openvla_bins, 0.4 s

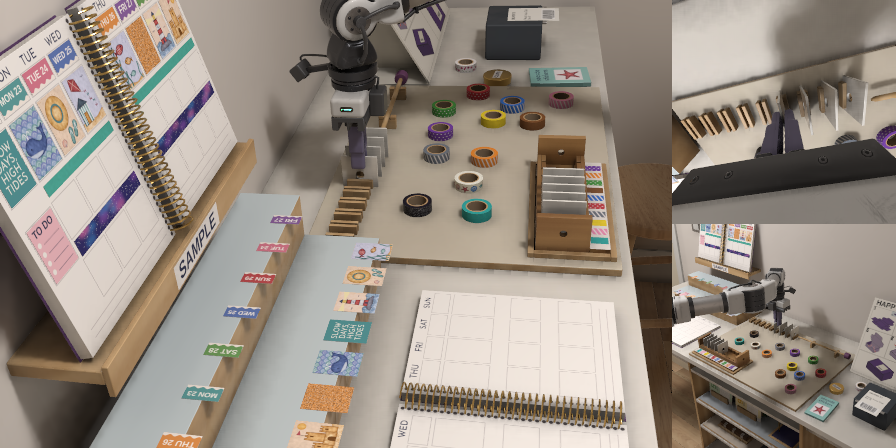R 35 -99 1248, 8 84 54, 21 -54 81, 5. Camera 647, -8 -84 -53

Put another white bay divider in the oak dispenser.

129 120 122 128 128 128 1
